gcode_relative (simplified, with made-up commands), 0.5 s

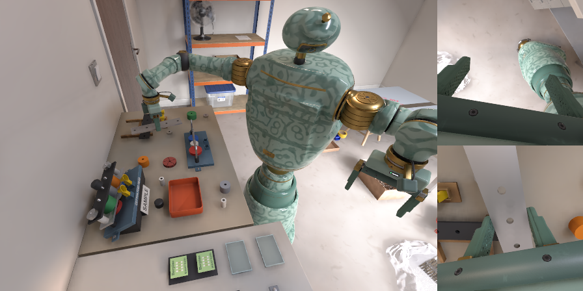R 431 -432 991, -1 -1 -100, 40 92 -2, 48. L 301 380 1087, 0 0 -100, 0 -100 0, 110. Base. Camera 824 312 1528, -57 -52 -63, -69 73 2

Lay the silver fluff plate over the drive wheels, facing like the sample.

T1 G91 G1 X-9.7 Y37.2 Z10.3 A0.1 B0.1 C20.7 S37.7
